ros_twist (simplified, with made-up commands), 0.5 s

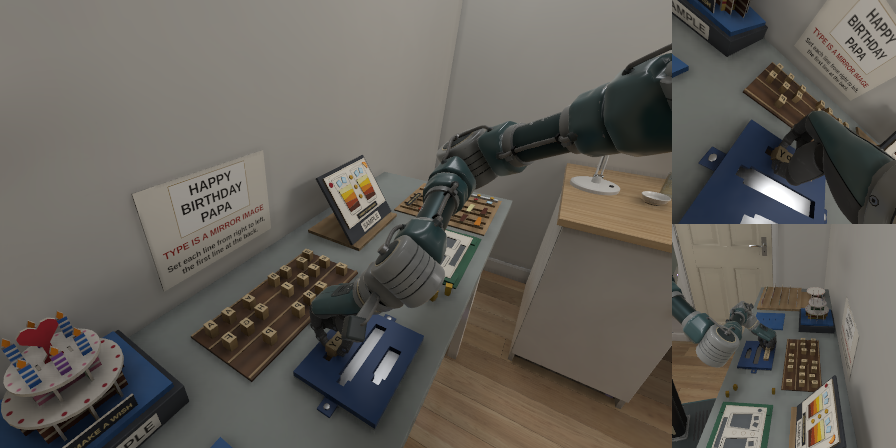R 451 -101 831, 0 -1 -100, 95 -30 0, 9, tips 16 30 124, 16 62 125, 6 45 63, -10 42 56, -22 42 51. Base. Camera 344 265 1284, 24 -84 -49, -96 -28 1

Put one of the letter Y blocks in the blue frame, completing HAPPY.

twist: {linear: {x: 0.000, y: -0.001, z: -0.001}, angular: {x: 0.01, y: -0.01, z: 0.01}}
gripper: {position: 0.011}
thumb: {thumb_x: -0.003, thumb_y: -0.026, thumb_z: 0.006}
index: {index_x: -0.004, index_y: 0.024, index_z: 0.006}
middle: {middle_x: 0.000, middle_y: 0.000, middle_z: 0.000}
ring: {ring_x: 0.000, ring_y: 0.000, ring_z: 0.000}
little: {little_x: 0.000, little_y: 0.000, little_z: 0.000}
cmd_vel: {linear: {x: 0.000, y: 0.000}, angular: {z: 0.000}}
